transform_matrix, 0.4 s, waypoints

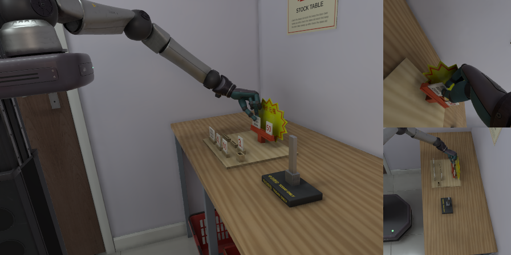R 713 223 861, 16 -52 -84, 98 -2 21, 0, tips 14 37 125, 17 51 125, 7 45 63, -10 43 56, -22 42 51. Camera 277 -696 1141, 17 94 -29, 97 -21 -10
matrix: 0.126 0.978 0.164 0.713 0.856 -0.024 -0.517 0.223 -0.502 0.205 -0.840 0.861; gripper: 0.000; thumb: 0.014 0.037 0.125; index: 0.017 0.051 0.125; middle: 0.007 0.045 0.063; ring: -0.010 0.043 0.056; little: -0.022 0.042 0.051

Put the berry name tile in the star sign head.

matrix: 0.125 0.940 0.318 0.709 0.856 0.060 -0.514 0.223 -0.502 0.337 -0.796 0.860; thumb: 0.014 0.032 0.125; index: 0.016 0.055 0.126; ring: -0.010 0.043 0.055; little: -0.021 0.042 0.051
